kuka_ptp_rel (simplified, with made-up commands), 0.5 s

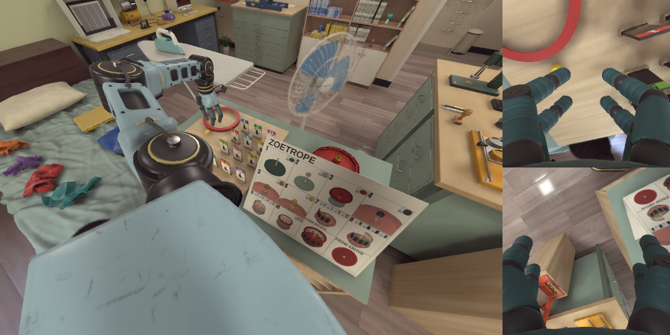R joints 127 54 -105 110 -65 98 144, 418 -214 355, 0 0 -100, 0 100 0, 112, tips 19 -66 131, 19 66 131, -19 66 131, -19 -66 131. L joints 76 104 -93 72 -81 76 -115, 268 692 133, 0 -1 -100, 14 -99 2, 33, tips 19 25 131, 19 -25 131, -19 -25 131, -19 25 131. Torso joints 751. Base. Head 59 54. Camera 90 64 622, 30 50 -81, 85 -52 0

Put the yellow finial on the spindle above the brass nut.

R: PTP_REL {A1 -0.02, A2 0.06, A3 -0.02, A4 -0.02, A5 -0.03, A6 0.00, A7 -0.08}
L: PTP_REL {A1 -1.19, A2 -1.46, A3 -1.16, A4 -8.99, A5 3.35, A6 -0.23, A7 -0.54}
L: GRIP(33.3)
